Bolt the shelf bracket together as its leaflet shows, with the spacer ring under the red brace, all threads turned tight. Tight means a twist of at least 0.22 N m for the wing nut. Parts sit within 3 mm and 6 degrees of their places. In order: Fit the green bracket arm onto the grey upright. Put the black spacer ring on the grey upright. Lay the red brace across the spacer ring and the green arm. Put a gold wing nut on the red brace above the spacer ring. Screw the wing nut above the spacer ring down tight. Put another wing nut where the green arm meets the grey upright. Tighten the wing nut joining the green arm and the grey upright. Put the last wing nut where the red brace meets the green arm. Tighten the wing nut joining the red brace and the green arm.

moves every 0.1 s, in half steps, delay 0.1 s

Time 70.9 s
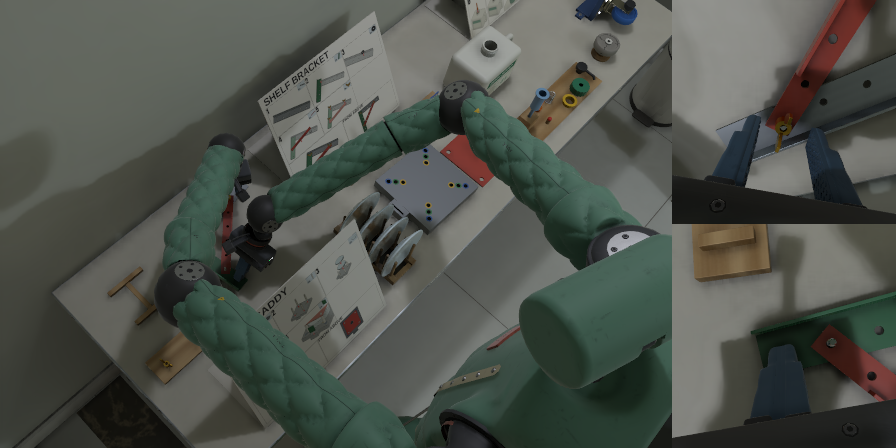C563 R479910415471588462421500561000e601802473 L469905471497600502413499450040e467790357

L500494497503386498500e519518511
L500496497503386498500
L500496497503386498500e520516513
L502498496503388498500
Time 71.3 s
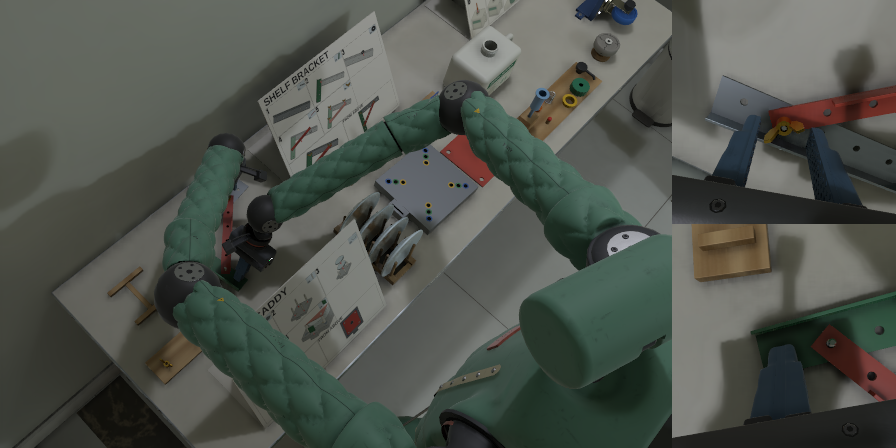C563 R479910415471588463421500561000e601802473 L470905471498600502479501402040e467790357

L500496497503388498500e520516513
L500496497503384498500
L499494498503386498500e520516513
L500498497503386498500
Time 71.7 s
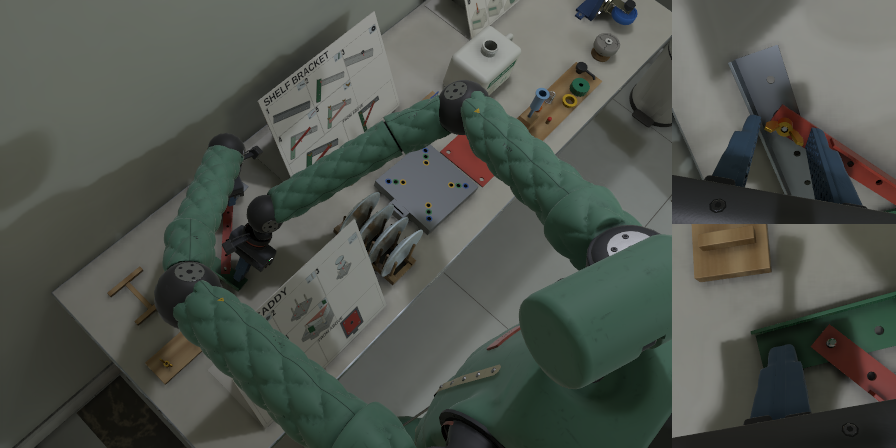C563 R479910415471588463421500561000e601802473 L470905471498600502558503418040e467790357

L500496497504392499500e518516514
L501498494502432499500
L500494497502476499500
hold
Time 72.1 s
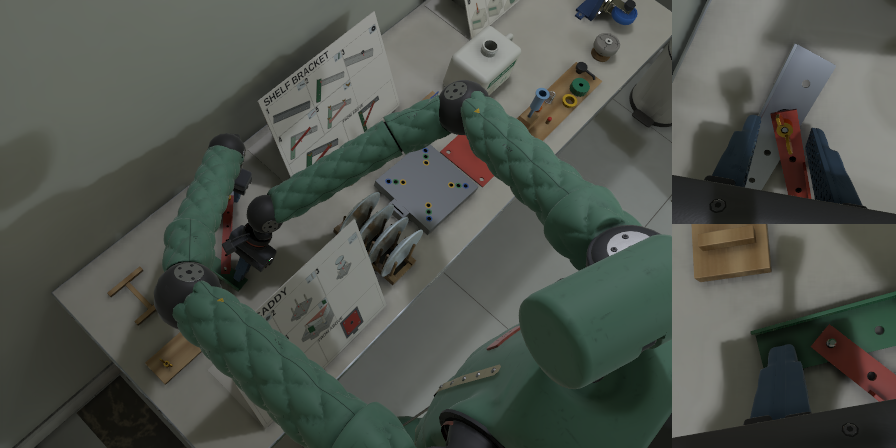C563 R479910415471588463421500561000e601802473 L470905471498600502594503467040e467790356

L500496497501500502460
hold
hold
hold
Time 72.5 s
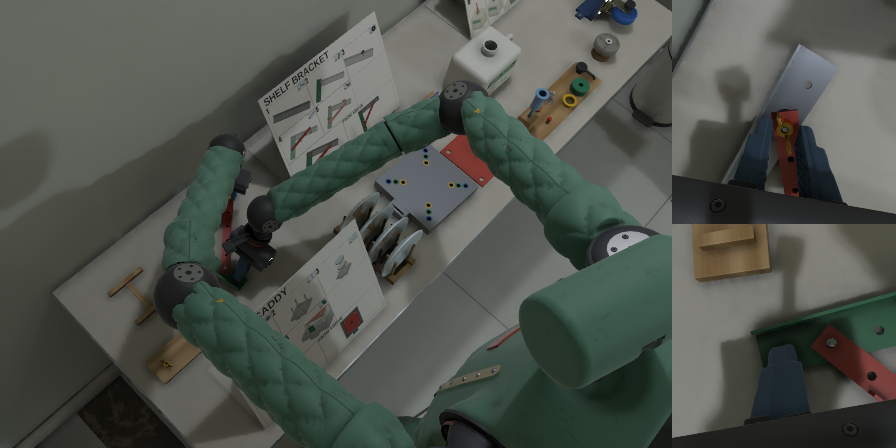C563 R479910415471588463421500561000e601802473 L470905471497600503594503467002e467790356

hold
hold
L500496497498546501500
L500496497497592502500e522516516
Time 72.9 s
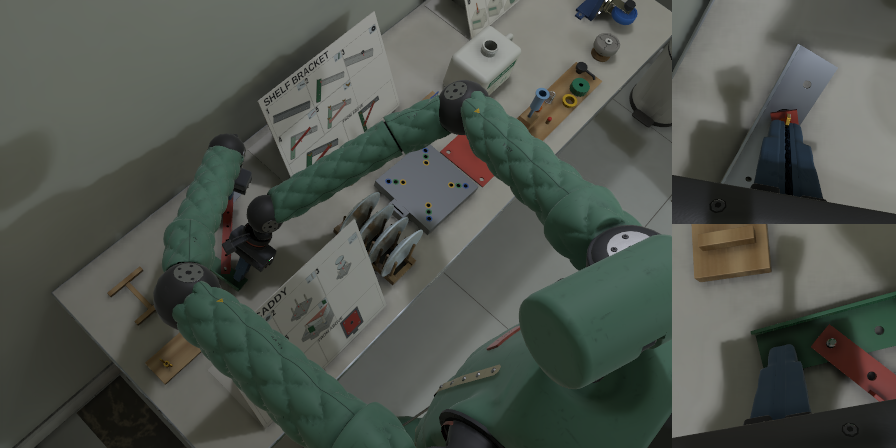C563 R479910415471588463421500561000e601802473 L470905471498600503593503464002e467790356

L499496496497612502500
L499496496496614505500e521514517
L499496496496616505500
L500496497496612505500e523514517
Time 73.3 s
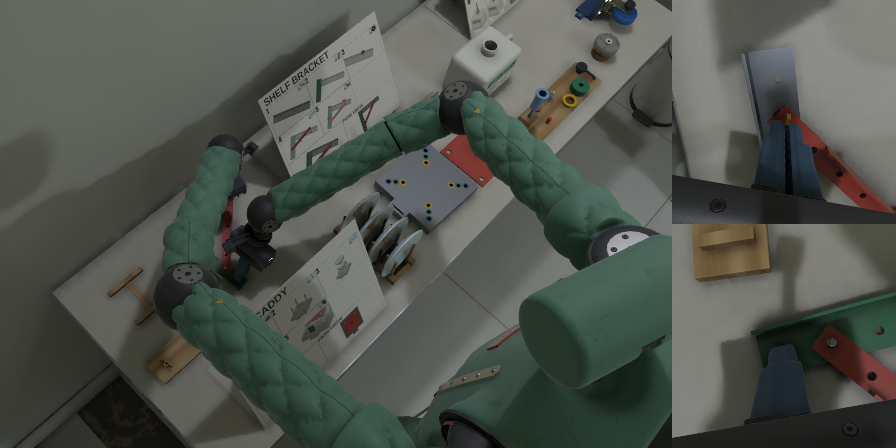C563 R479910415471588463421500561000e601802474 L470905471498600503528503404002e467790356

L500496497498614504500
L500498497498616504500e522514518
L500498497497616502500
L500498497498614504500e521516514
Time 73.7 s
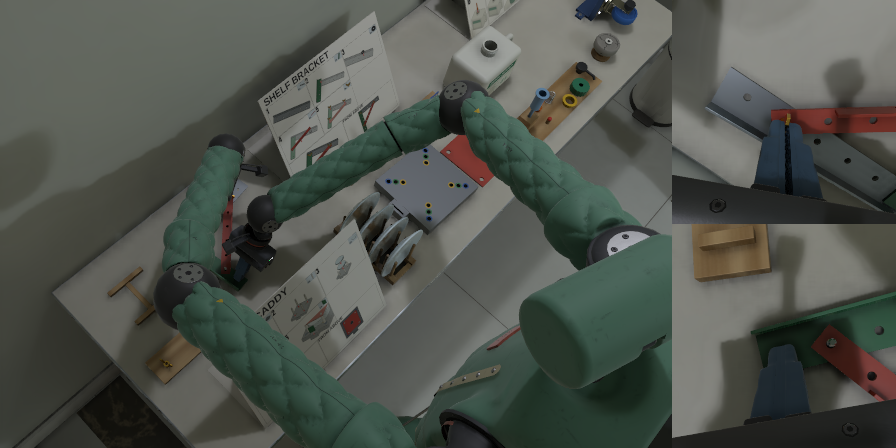C563 R479910415471588463421500561000e601802473 L470905471498600502456501410002e467790357

L500498497498614504500
L500498497498612504500e521516517
L500498497498614504500
L500498497498614504500e520516513
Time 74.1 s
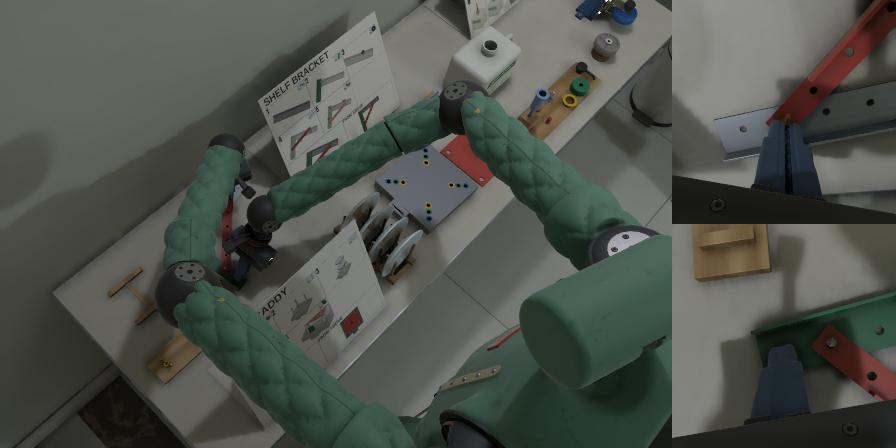C563 R479910415471588463421500561000e601802473 L470905471498600502404498472002e467790357

L500498497497614502500
L500498497498614501500e519516515
L500496497498616501500
L500496497500614503500
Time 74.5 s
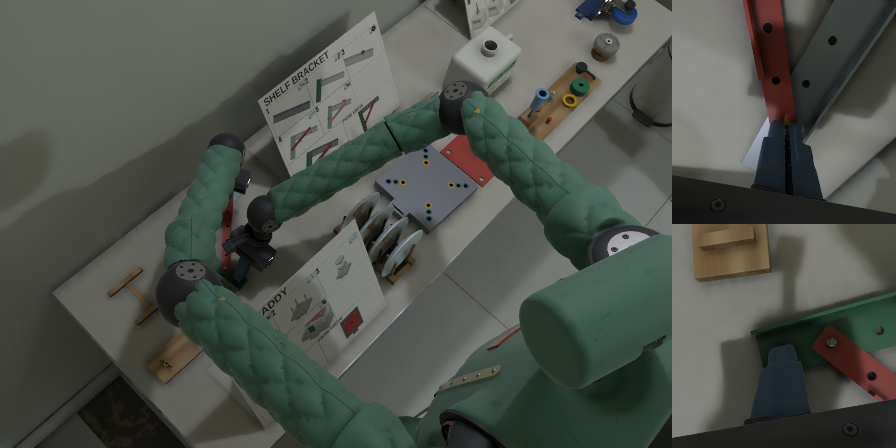C563 R479910415471588463421500561000e601802473 L469905471498600501415497552002e467789357

L500496497500612503500e517516509
L500496497498616504500
L500496497498616504500e521514517
L500496497498614504500
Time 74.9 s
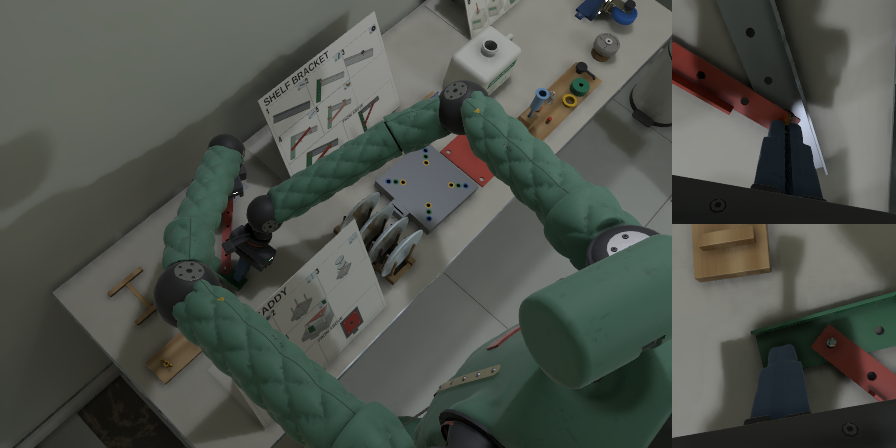C563 R479910415471588463421500561000e601802473 L470905471498600502482497598002e467789357

L500496497498614504500e519516515
L500496497498614504500
L500498497498614504500e521516514
L500496497498612504500
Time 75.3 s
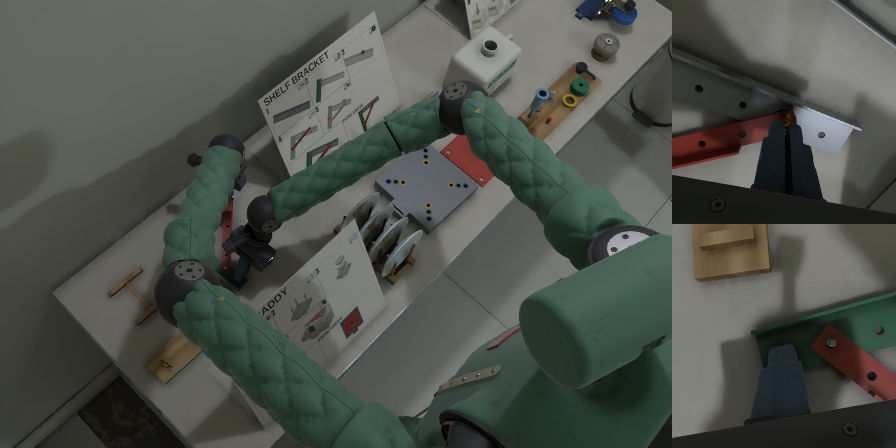C563 R479910415471588463421500561000e601802473 L470905471498600503560499580002e467789357

L500498497498616504500e520516513
L500498497497606502538
L500498497498568501500
L500496497501524502500
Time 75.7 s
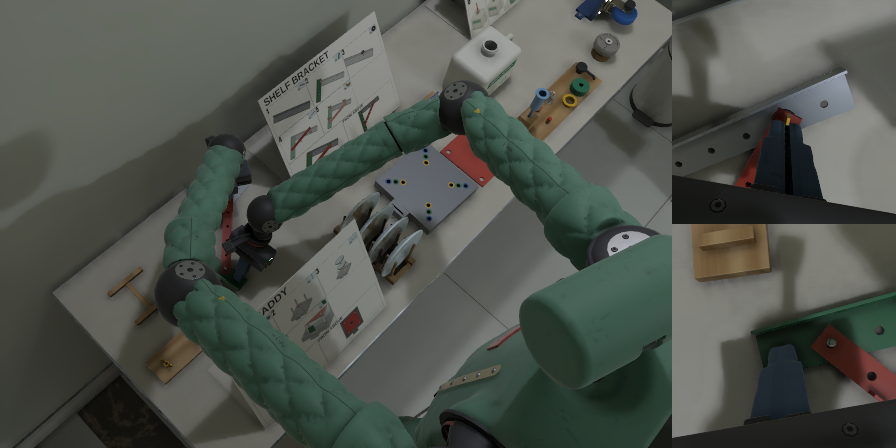C563 R479910415471588463421500561000e601802473 L470905471498600502599502511006e467790357

hold
hold
L500496497500500500500
L500496497500492500500
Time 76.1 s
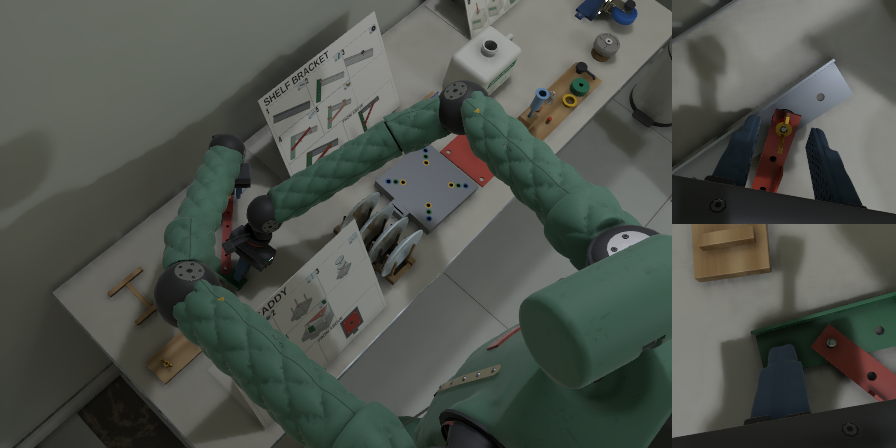C563 R479910415471588463421500561000e601802473 L470905471497600503600502510040e467789357

L500496497502454499500e519514515
L499496496503412498500
L500496497503390498500e520516513
R502500496 L502498496503386498500
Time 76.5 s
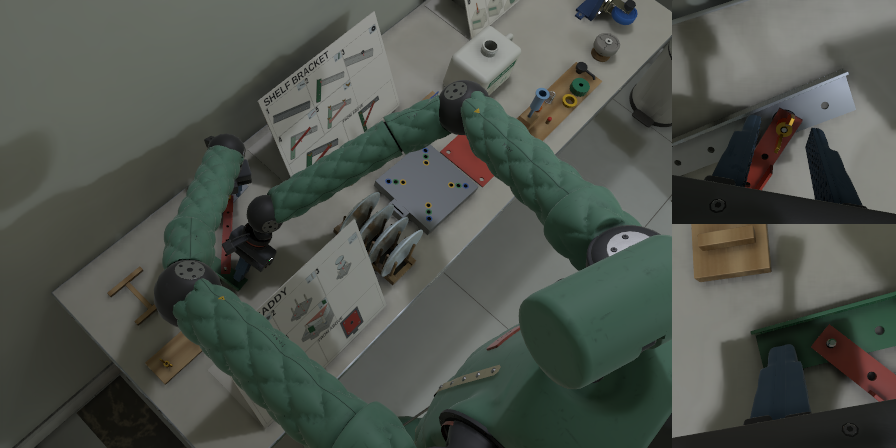C563 R479910415471588463421500561000e601802473 L469905471497600503586501550040e467789357

L500496497503388498500e522518516
L499496496503384498500
L500494497503386498500e520516513
L502498496503386498500
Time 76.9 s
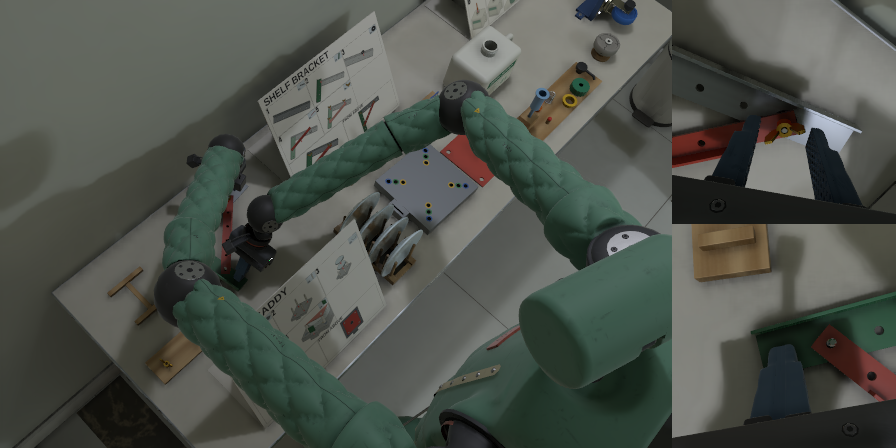C563 R479910415471588463421500561000e601802473 L469905471497600503521498598040e467789357

L500496497503386498500e521518517
L500496497503384498500
L500494497503384498500e521518514
L502496496503384498500
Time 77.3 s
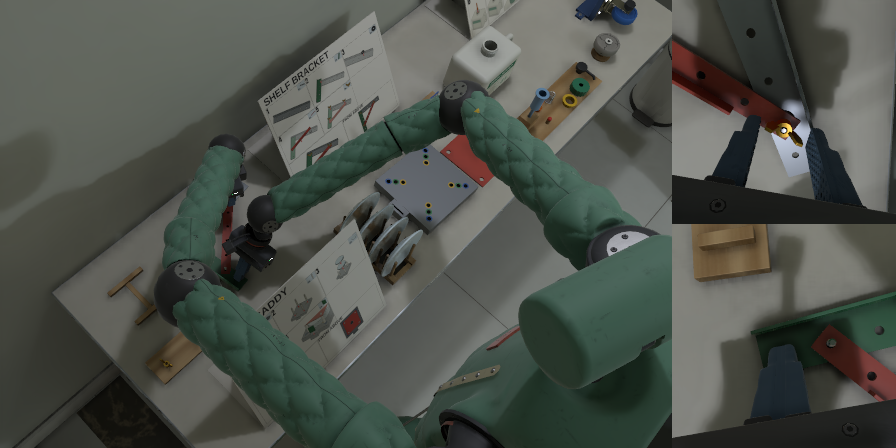C563 R479910415471588463421500561000e601802473 L470905471497600502442496581040e467789357

L500496497503386498500e521518514
L500498497503388498500
L500496497503386498500e521518514
L500496497503386498500
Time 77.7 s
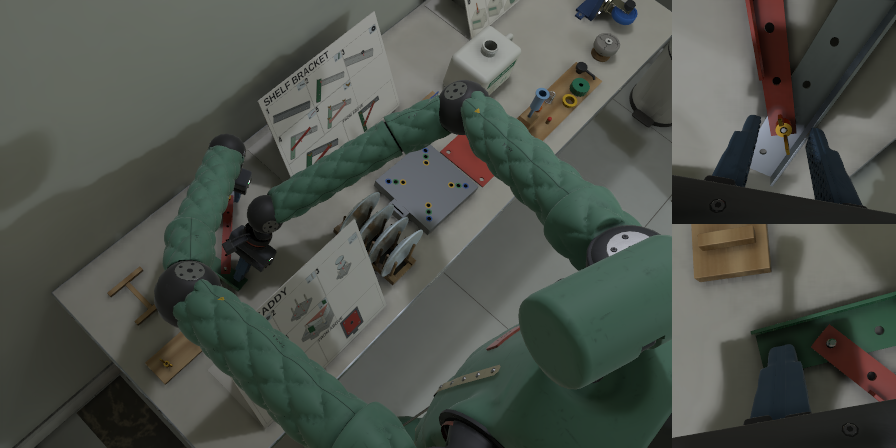C563 R479910415471588463421500561000e601802474 L470906471497600502401497511040e467790357

L500496497503386498500e521516511
L502496496505386496500
L500496497505386496500e518516514
L499498496503386498500
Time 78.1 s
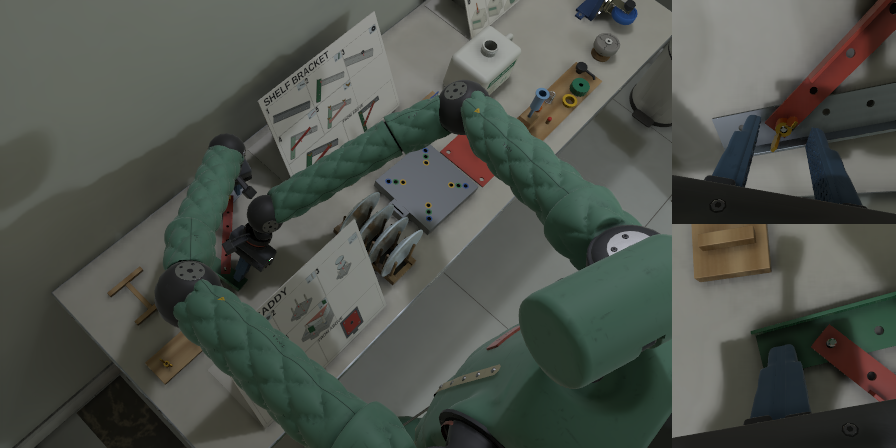C563 R479910415471588463421500561000e601802473 L470905471498600502425500434040e467790357

L500496497503384498500
L502496496503386498500e520518513
L500496497503386498500
L500494497503386498500e520516513
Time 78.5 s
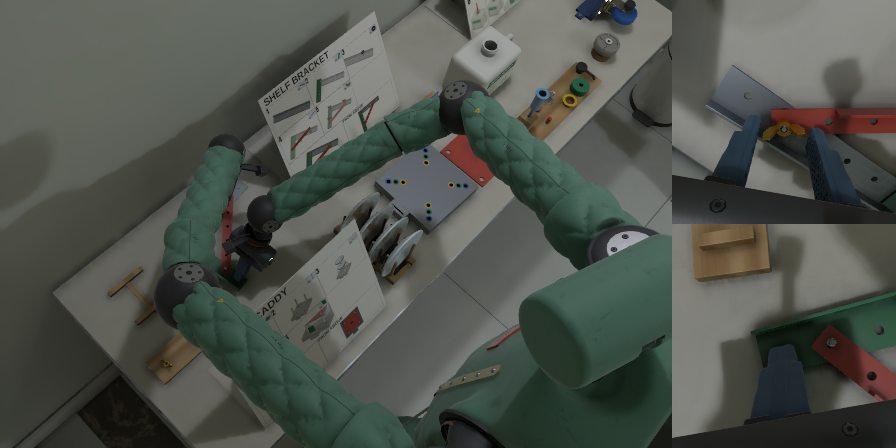C563 R479910415471588463421500561000e601802473 L470906471497600502499502400040e467790357

L500496497503386498500
L500496497503386498500e520518513
L502498496503384498500
L500496497503396498500e520516513
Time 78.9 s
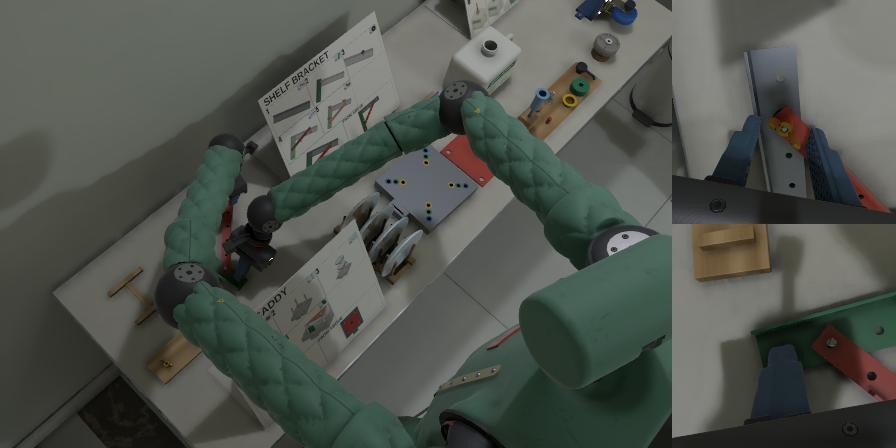C563 R479910416471588463421500561000e601802473 L470905471498600502580503441040e467790356

L500496497503434498500
L500496497502472499500
hold
L500496497501500502460
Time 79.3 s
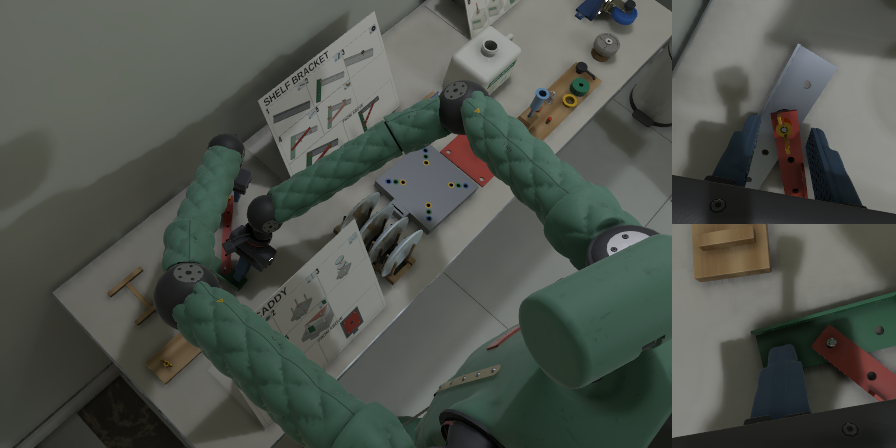C563 R479910415471588463421500561000e601802473 L470906471498600502595503468040e467790356

L500494497501502502500
hold
hold
hold
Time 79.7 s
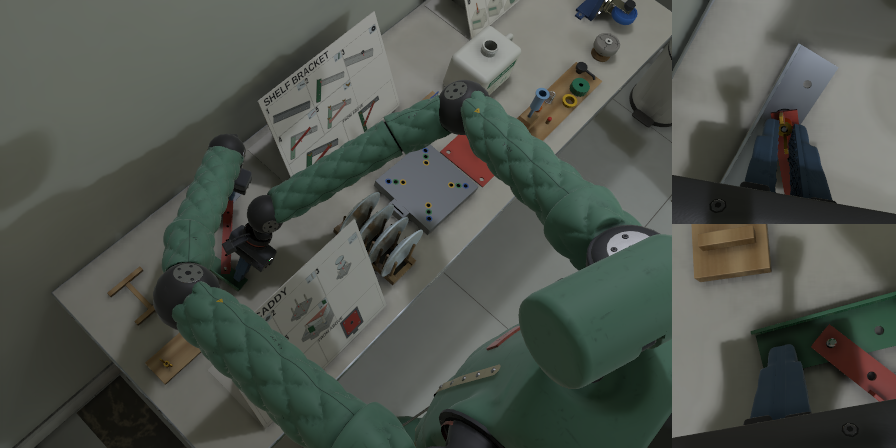C563 R479910415471588463421500561000e601802473 L470905471498600503594503467003e467790356

hold
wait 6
L500496497498546501500
L500496497497592502500e522516516
L500496497497610502500
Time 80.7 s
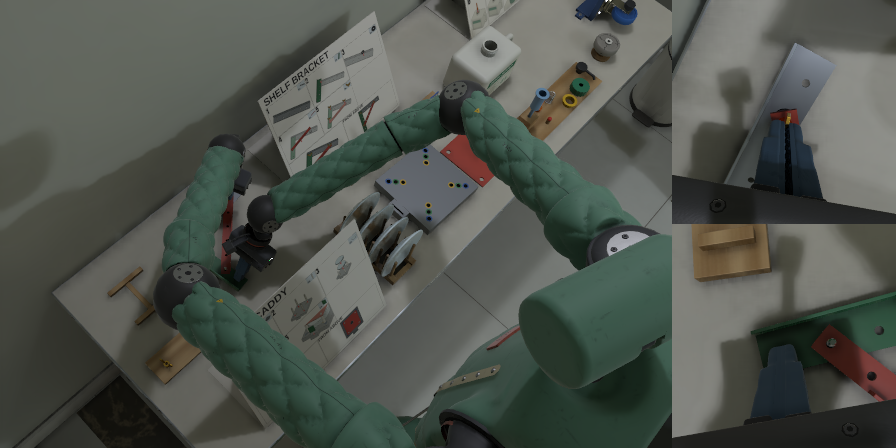C563 R479910415471588463421500561000e601802473 L470905471498600503585503447002e467790356

L500496497496614505500e523514520
L500496497496616505500
L500496497498616504500e522514518
L500496497497614502500
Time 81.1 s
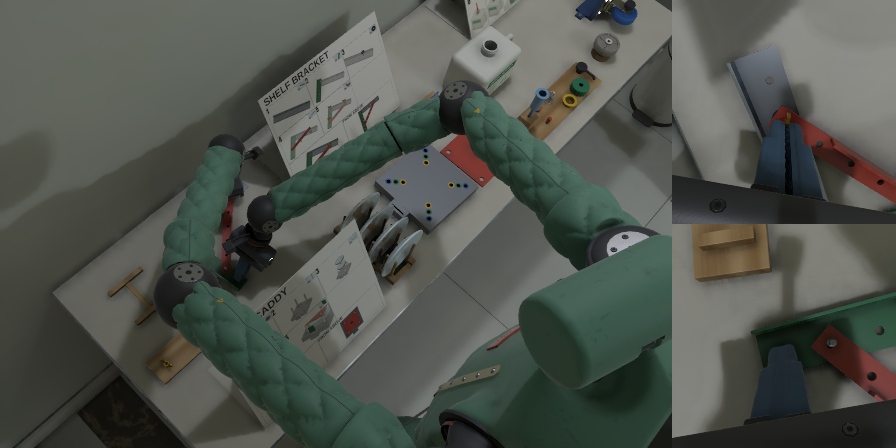C563 R479910415471588463421500561000e601802473 L470905471498600502517503401002e467790356

L500496497498612504500e521516517
L500496497498614504500
L500496497498616504500e521516514
L500496497498612504500
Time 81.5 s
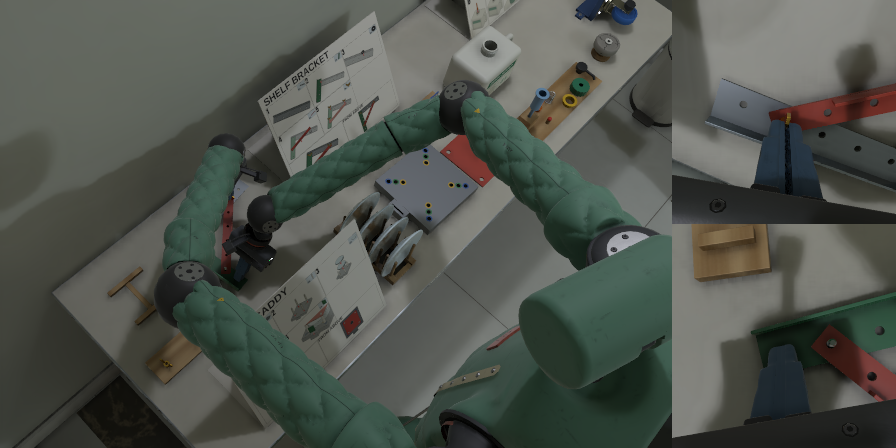C563 R479910415471588463421500561000e601802473 L470905471498600502439500421002e467790357

L500496497498616504500e521514517
L500498497497614502500
L500498497497614502500e521516514
L500496497498616504500
